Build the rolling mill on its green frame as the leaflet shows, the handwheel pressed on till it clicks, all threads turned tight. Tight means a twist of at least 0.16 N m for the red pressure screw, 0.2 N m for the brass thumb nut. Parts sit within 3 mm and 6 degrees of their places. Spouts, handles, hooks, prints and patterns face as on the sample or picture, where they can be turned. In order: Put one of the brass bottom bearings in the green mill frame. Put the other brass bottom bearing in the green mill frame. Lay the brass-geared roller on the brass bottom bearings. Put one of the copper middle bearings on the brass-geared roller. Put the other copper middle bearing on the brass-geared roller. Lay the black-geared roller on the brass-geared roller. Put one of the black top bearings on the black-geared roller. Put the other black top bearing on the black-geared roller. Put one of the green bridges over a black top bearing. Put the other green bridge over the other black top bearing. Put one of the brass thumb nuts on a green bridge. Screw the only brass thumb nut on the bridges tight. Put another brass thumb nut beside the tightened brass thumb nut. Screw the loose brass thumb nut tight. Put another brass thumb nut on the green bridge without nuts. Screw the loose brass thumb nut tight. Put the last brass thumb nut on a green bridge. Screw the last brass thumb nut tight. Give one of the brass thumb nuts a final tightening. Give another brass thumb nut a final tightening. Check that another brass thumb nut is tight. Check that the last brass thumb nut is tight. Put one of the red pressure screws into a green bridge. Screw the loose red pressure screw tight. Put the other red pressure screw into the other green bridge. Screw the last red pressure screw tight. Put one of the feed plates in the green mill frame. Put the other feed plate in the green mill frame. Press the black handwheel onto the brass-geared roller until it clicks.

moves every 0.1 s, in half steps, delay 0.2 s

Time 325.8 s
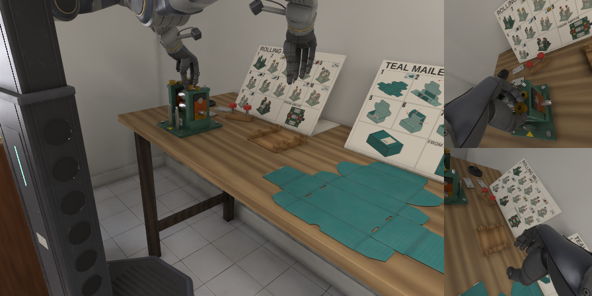C524 R545540460500600500527500596044t515517624i522576626m504576626r487576621l473578609e510482363 L471558515500600500439500420018t515470624i524437625m506437625r490457556l478458551e412484555

L497502497499600498500e396464514
L497502497499584498500
L497502497499570498500e453462495
L496504495500564500500e472458491
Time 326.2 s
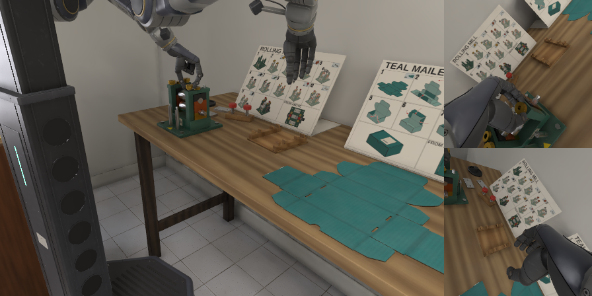C524 R545540460500600500527500596044t515517624i522576626m504576626r487576621l473578609e510482363 L471558515500600500402500480017t515470624i524437625m506437625r490457556l478458551e392476559

L496502495498558501500e478478496
L497502497498550499500e482500501
L497502497499548498500
L497502497499546498500
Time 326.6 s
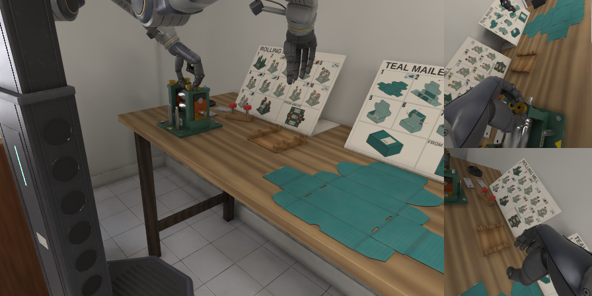C524 R545540460500600500527500596044t515517624i522576626m504576626r487576621l473578609e510482363 L471558515500600500402500522017t515470624i524437625m506437625r490457556l478458551e387470557

L497502497500550500500
L497502497500562500500
L497502497498570499500
L497502497498580499500e526582505
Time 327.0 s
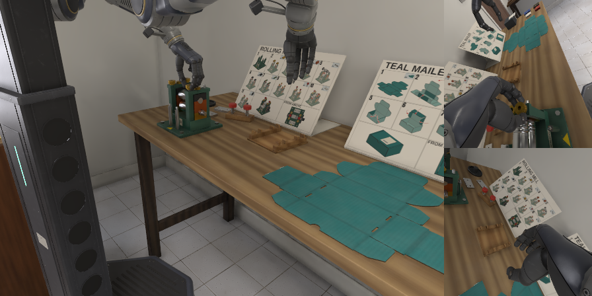C524 R545540460500600500527500596044t515517624i522576626m504576626r487576621l473578609e510482363 L471558515500600501418500558017t515470624i524437625m506437625r490457556l478458551e384484561

L496502495500594500500
L496502495500602500500e577542494
L496502495500606500500
L496502495500606500500e602512478
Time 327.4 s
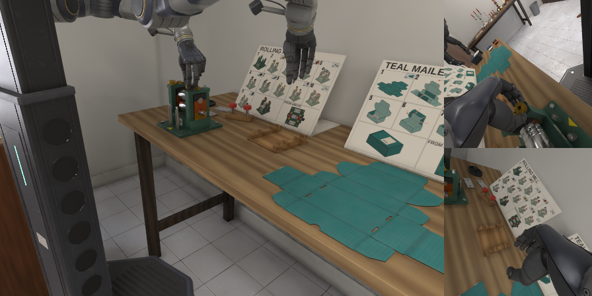C524 R545540460500600500527500596044t515517624i522576626m504576626r487576621l473578609e510482363 L472558515501600500471500596017t515470624i524437625m506438625r490457556l478458551e394497561

L494502495500606500500i498506498m501504499
L494502495501598502500e590498467
L495502497499582502500
L495502497498558501500e551490476
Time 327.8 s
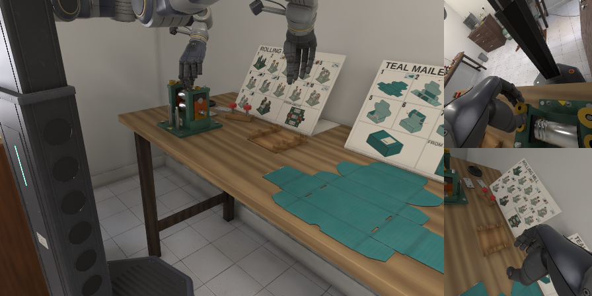C524 R545540460500600500527500596044t515517624i522576626m504576626r487576621l473578609e510482363 L472558515501600500545500589018t516471624i523437625m506438625r490457556l478458551e414498555

L495500497500528500500
L495500497
hold
hold
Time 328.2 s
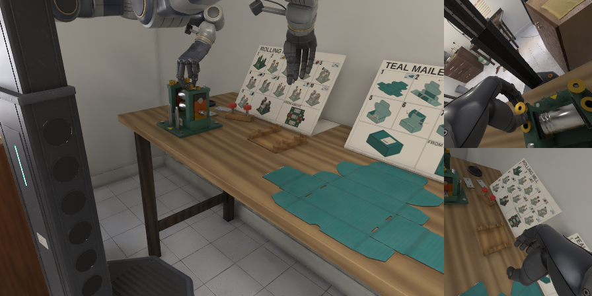C524 R545540460500600500527500596044t515517624i522576626m504576626r487576621l473578609e510482363 L472558515501600500567500575018t516471624i523437625m506438625r490457556l478458551e420496552

Le500512500
Le499526498
Lt499486496m500503499e499534498
L495500497t499491498i500504499m500502500e499528498
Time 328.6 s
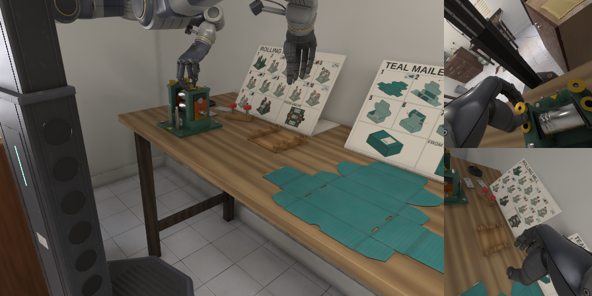C524 R545540460500600500527500596044t515517624i522576626m504576626r487576621l473578609e510483363 L472558515501600500567500575018t516471625i523437625m506438625r490457556l478458551e420499552

L495494497500496500500t500498500i500501500m500501500e498510501
L498488499500490500500t500501500i500499500m500499500e495492504
L498486499500478500500t501502500i499497500m500498500
L498488499500458500500t500503499i500496499m500497499
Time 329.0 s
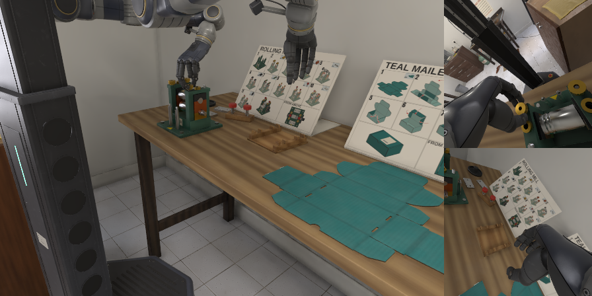C524 R545540460500600500527500596044t515517624i522576626m504576626r487576621l473578609e510482363 L472557515501600500564500577021t516473625i524436625m506437626r490457556l478458551e419501553

L496492501500428500500t500504500i500496500m500494500r500500501l500500501
L496498501500406500500t500503500r500502504l500501504
L496500501500396500500t499501500i500498501r500501503l500501503e404516527
L496498501499394498500r500502506l501502505
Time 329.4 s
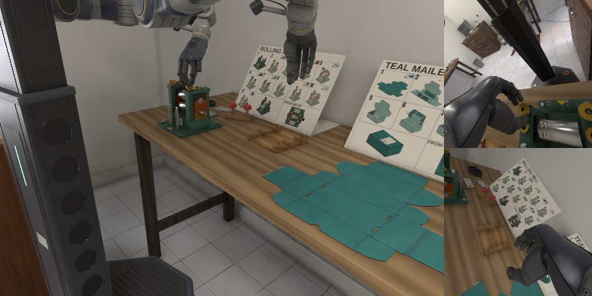C524 R545540460500600500527500596044t515517624i522576626m504576626r487576621l473578609e510483363 L472556515500600501519499598029t516476625i523432625m506432625r490458557l478459552e407504557

L498498499499394498500m500499500l501500503e402496514
L497500497498398499500r500500504l500500503
L498500499498408499500r500500502l500500502e437466504
L498498499500418500500r500500502
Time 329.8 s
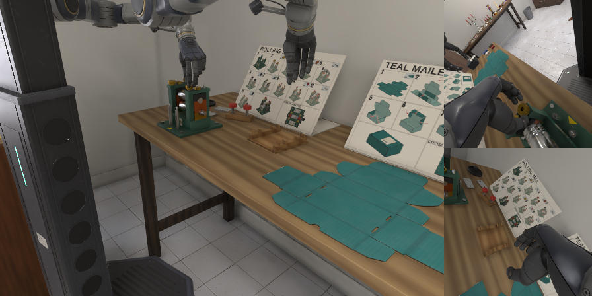C524 R545540460500600500527500596044t515517624i522576626m504576626r487576621l473578609e510482363 L472556515500600500443500582030t515476624i523431626m506430625r490460563l478460557e386503561

L498498501500426500500r500500502
L498498501500432500500l501500501e495432497
L498500499500436500500r500500501
L497500497499436498500l501501501
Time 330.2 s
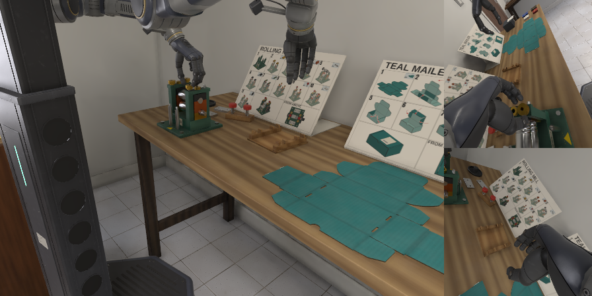C524 R545540460500600500527500596044t515517624i522576626m504576626r487576621l473578609e510483363 L471555515500600501408499539031t515476624i523431626m506430625r490460565l478460559e380490561

L499500496498432499500
L500498500500428500500
L501498502500422500500
L500498500500410500500e588522495
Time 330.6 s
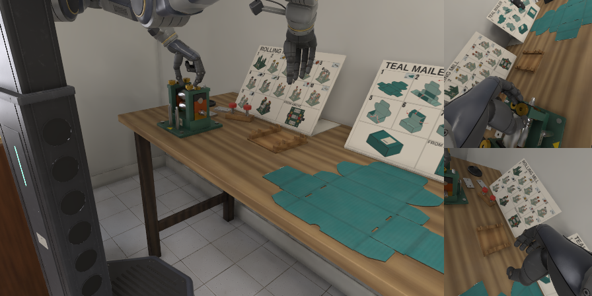C524 R545540460500600500527500596044t515517624i522576626m504576626r487576621l473578609e510483363 L471556514499600500401499489031t515476624i523431626m506430625r490460566l479461560e385489561

L499498498500398500500
L500498500502394499500e626526473
L498500501502392499500e623518459
L496502499501392502500e614478449
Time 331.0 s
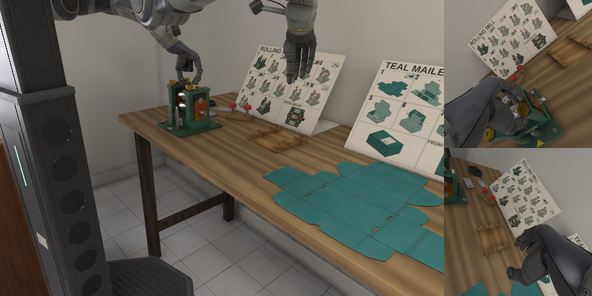C524 R545540460500600500527500596044t515517624i522576626m504576626r487576621l473578609e510482363 L472555515501600499433500426031t515476624i523431626m506430625r490460566l479461560e407494558

L496502499501400502500e598446444
L496504499501424502500e566454455
L498508499501452502500e538476472
L496506501500478500500e518490484
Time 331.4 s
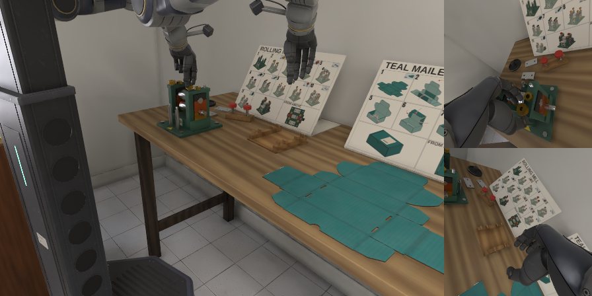C524 R545540460500600500527500596044t515517624i522576626m504576626r487576621l473578609e510482363 L472556514501600500497500400031t515476624i523431626m506430625r490460566l479461560e427488548

L496502501
hold
hold
Lt500495500i500505500m500505500
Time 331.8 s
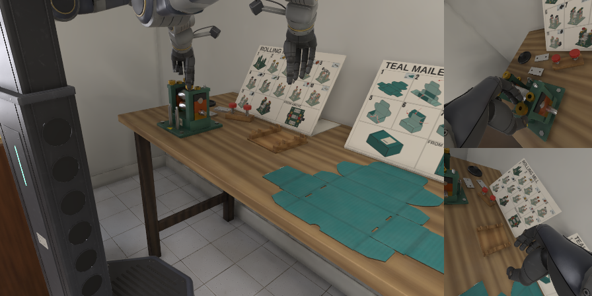C524 R545540460500600500527500596044t515517624i522576626m504576626r487576621l473578609e510482363 L472557515501600500507500400031t515476624i523431626m506430625r490460566l479461560e428486546

hold
Lt500495500i500506500m500505500
Lt500495500i500506500m500505500
Lt500500499i500502500m500501500
Lt500494498i500503498m500502498r500500499l500500499
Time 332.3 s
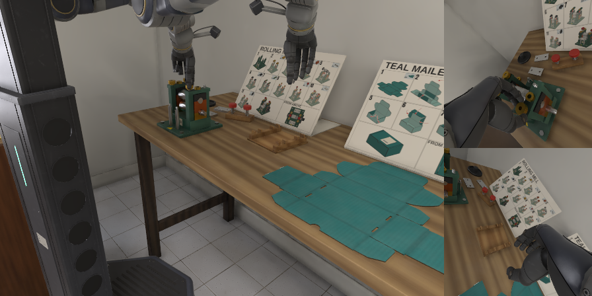C524 R545540460500600500527500596044t515517624i522576626m504576626r487576621l473578609e510482363 L472557515500600500507500400021t515472625i524436626m507436626r490460566l479461560e428486546

Lt501489497i499505498m500505498r500500497l500500498
Lt501485496i499507497m499507497l501500497
Lr500500497
L498500499500504500500i499508498r500500497l501499497e501492498
L498500501500510500500r500500497e498476499
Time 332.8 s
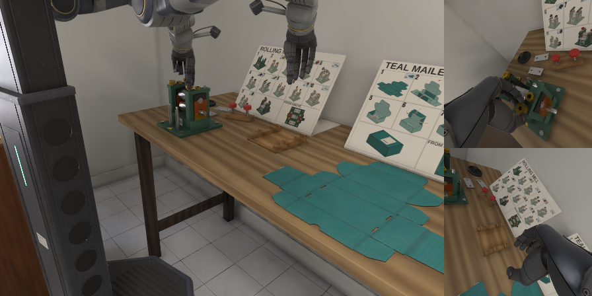C524 R545540460500600500527500596044t515517624i522576626m504576626r487576621l473578609e510482363 L472557515500600500507500400019t515470624i524436625m506436625r490460563l479461557e429486546

L496498501500522500500r500500497l500500498e490464501
L496500501500538500500t502489497i499506498m500505498r500499497l500500498
L498500501500566500500t501491498i499505499m501504499l500500498
L498500501500592500500t500491498r500499498l500499498
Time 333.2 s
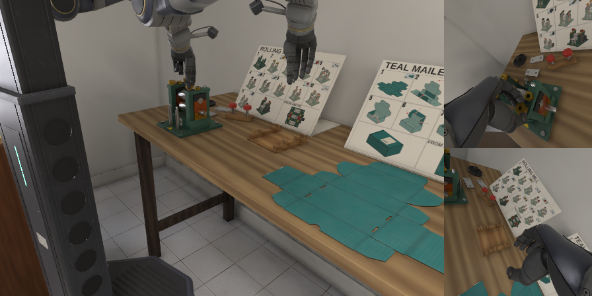C524 R545540460500600500527500596044t515517624i522576626m504576626r487576621l473578609e510482363 L472557515500600500494500400018t516470624i524437625m506437625r490460560l479461554e428482546

L498500501500602500500r500499498
L498500499500602500500t500490498l500499499e397476539
L498500499500604500500t500488496i499505498m500504498r500499499l500499499e390470529
L498500499499600498500t500486496i499506498m500505498
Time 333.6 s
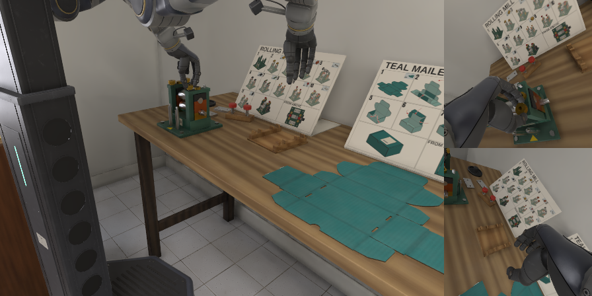C524 R545540460500600500527500596044t515517624i522576626m504576626r487576621l473578609e510482363 L472557515500600500426500433018t516471624i524438625m507437625r490458557l478459552e408476555

L498500499498582499500r499499499l500499499e422468504
L498500501498566501500e449468498
L498500499500560500500e463488501
L498500499499556498500e470504503
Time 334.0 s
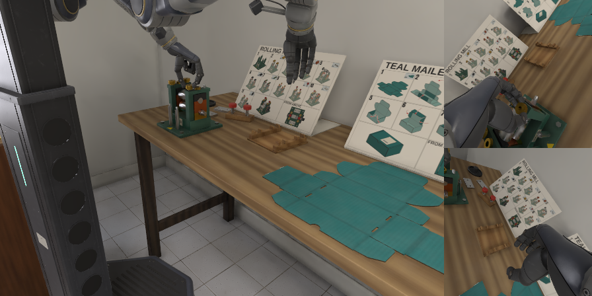C524 R545540460500600500527500596044t515517624i522576626m504576626r487576621l473578609e510482363 L471557515499600500400499491018t516470624i524437625m507436625r490458556l478458551e391469557

L498500501499552498500t500489497r500499500e478512504
L498500501499548498500t500491498i499505499m500504499
L499500498500548500500t499490497
L499500498500552500500e485568519
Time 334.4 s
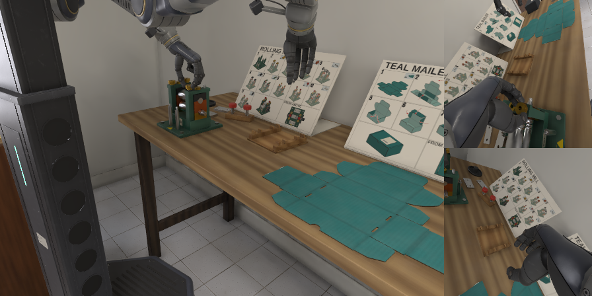C524 R545540460500600500527500596044t515517624i522576626m504576626r487576621l473578609e510482363 L471557515500600500404500529018t516470624i524437625m507436625r490457556l478458551e386471558

L498500499500560500500t499488497i499506498m500505498
L498500499500568500500t500486496
Re501500502 L498500499500578500500e527578507
L499500498500592500500
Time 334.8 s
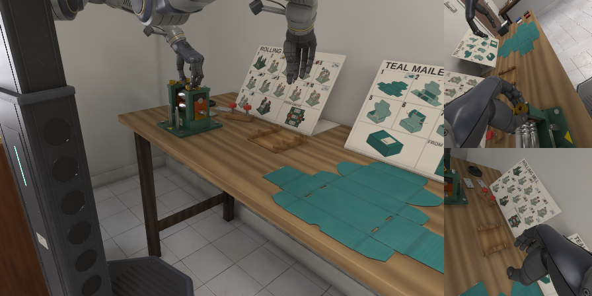C524 R545540460500600500527500596044t515517624i522576626m504576626r487576621l473578609e510482363 L471557515500600500421500562018t516470624i524438625m507437625r490457556l478458551e384483561

L499498498500602500500t499487496i498507498e575546494
L498498499500604500500e594520487
L499500496500606500500
L499498496502606499500e604502469
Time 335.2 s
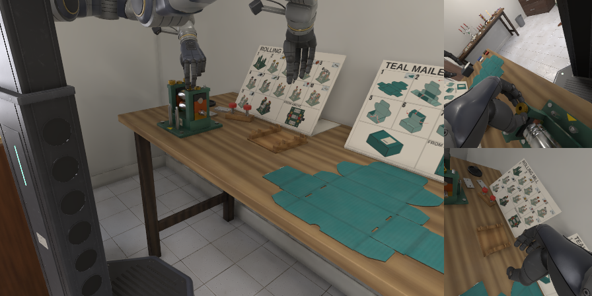C524 R545540460500600500527500596044t515517624i522576626m504576626r487576621l473578609e510482363 L472557515500600499489501599018t516470624i524437625m507437625r490457556l478458551e399497560

Re504498501 L497498497502598499500
L497500497502582501500e578492467
Re502506501 L497498497502560501500
L498498499500532500500e530490487
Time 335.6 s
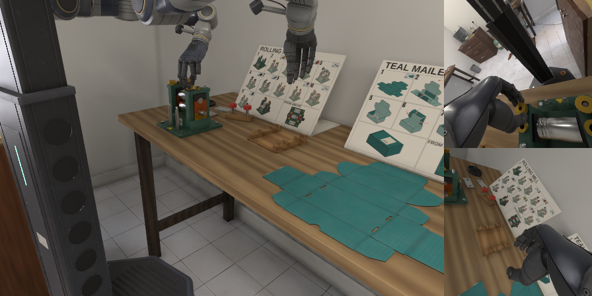C524 R545540460500600500527500596044t515517624i522576626m504576626r487576621l473578609e510482363 L472558515501600499550500586018t516470624i523437625m507437625r490457556l478458551e414498555

L498498499
L498498499502502501500
hold
hold
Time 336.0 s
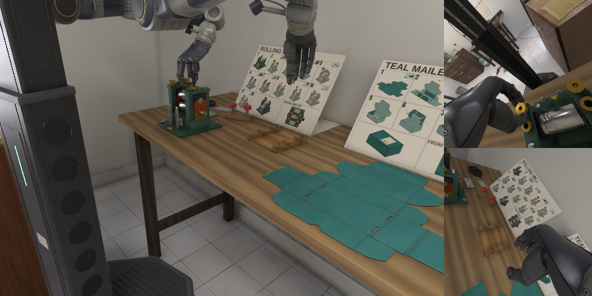C524 R545540460500600500527500596044t515517624i522576626m504576626r487576621l473578609e510484363 L472557515500600499567501574018t516470624i523437625m507437625r490457556l478458551e421496552

L497498497t498488497i499506498m500504499
Lt498487497i499507498e500516500
Lt498486496e498534499
Lt499490498i499505499m500503499e498534499
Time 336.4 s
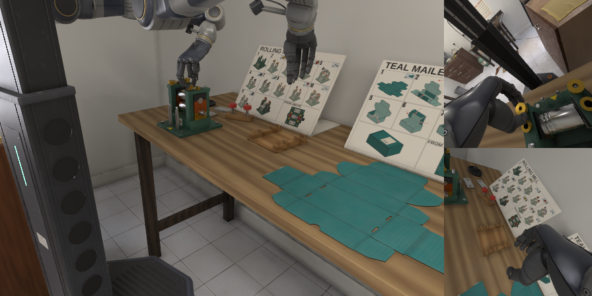C524 R545540460500600500527500596044t515517624i522576626m504576626r487576621l473578609e510484363 L472557515500600499567501574018t516471624i524437625m507437625r490457556l478458551e421498552

L498494499502496499500t500497499i500501499m500501499
L497490497502490499500t500501500i500499500m500499500e493496504
L497488497500478500500t500502500i500498500m500498500e484492509
L498492499500462500500t500503500i500496500m500496500e469496515
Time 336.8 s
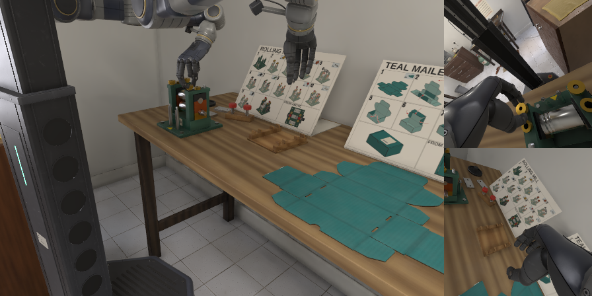C524 R545540460500600500527500596044t515517624i522576626m504576626r487576621l473578609e510483363 L472556515500600500564500577020t516472624i524436625m507437625r490457556l478458551e419501552

L496496501502432499500t500504500i500495500m500495500e443506525
L497500503500406500500i500495500m500496500r500502503l500502504
L496498501499394498500r500501503l500501503
L496498499499394498500i500499500r500502506l501502506
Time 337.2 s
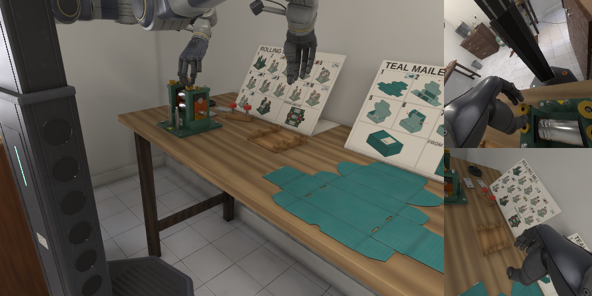C524 R545540460500600500527500596044t515517624i522576626m504576626r487576621l473578609e510483363 L472556515500600500521500598029t516476624i524431625m507431625r490457557l478459552e408502557

L496498499499394498500r500501503l501500503e400496515
L498500499500396500500l500500503e411474510
L498500499500408500500t499500500r500500502l500500502e435458505
L498500499499420498500
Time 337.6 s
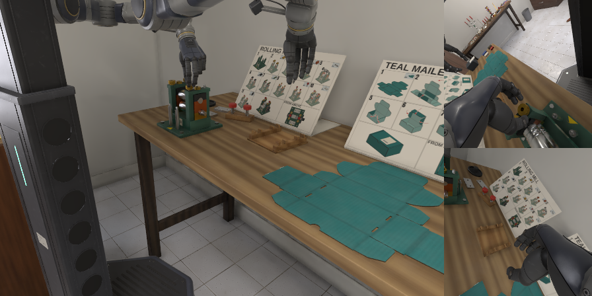C524 R545540460500600500527500596044t515517624i522576626m504576626r487576621l473578609e510483363 L472555515500600501444499583030t516476624i524430625m507431625r490459562l478460557e387501561

L498500501499426498500r500500502e474436497
L498498501500434500500r500500502l501500501
L498498499500440500500r500500502e512424490
L499498496498442499500
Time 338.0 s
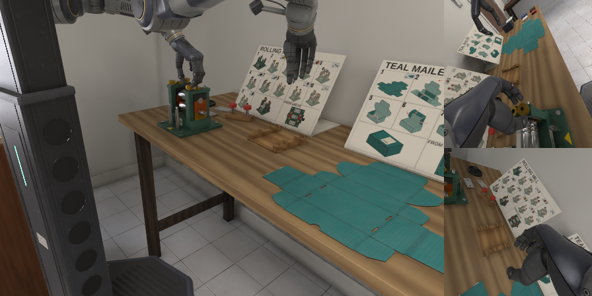C524 R545540460500600500527500596044t515517624i522576626m504576626r487576621l473578609e510484363 L471556515500600501409499541030t515476624i524430625m507431625r490459564l478460558e381488561

L497500497498440499500l500501501
L498500499500434500500r500501501
L500498500500430500500e547516503
L500498500499420498500
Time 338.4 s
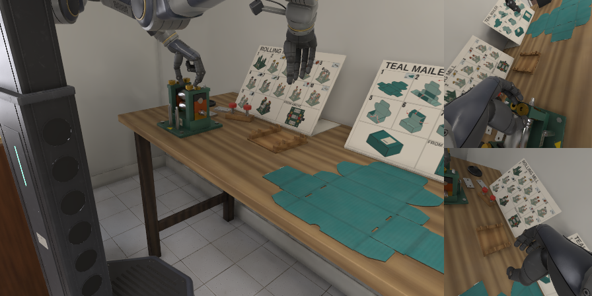C524 R545540460500600500527500596044t515517624i522576626m504576626r487576621l473578609e510484363 L471556514499600500400499496030t515476624i524430625m507431625r490460566l478461560e385482560

L500498500500406500500e596522492
L500498500500396500500
L500498500502394499500e624522467
L498500499501392502500e615520460
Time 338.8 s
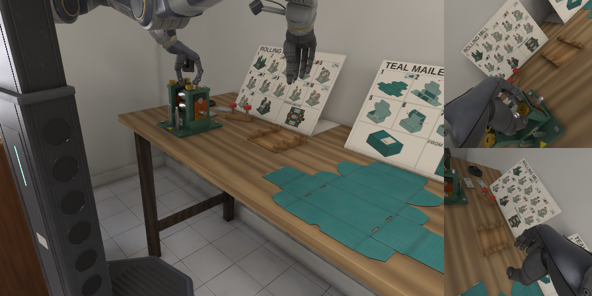C524 R545540460500600500527500596044t515517624i522576626m504576626r487576621l473578609e510483363 L471555515500600499418500442030t515476624i524430625m507431625r490460566l478461560e397485559

L496502499501392502500e604488448
L495504497501408502500e582462446
L498508499501436502500e553466459
L496508499500464500500e527482477
